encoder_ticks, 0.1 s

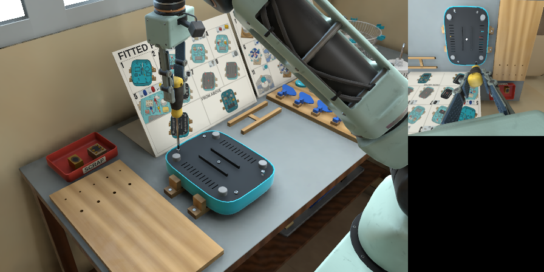R joints -32 48 -62 84 43 74 133, 583 -50 1021, 1 0 -100, -23 97 0, 31. Torso joints 371. Base. Camera -25 461 1469, 57 -57 -59, -71 -70 -1
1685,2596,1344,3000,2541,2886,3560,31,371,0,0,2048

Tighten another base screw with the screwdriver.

1710,2565,1399,2997,2494,2867,3333,22,371,0,0,2048
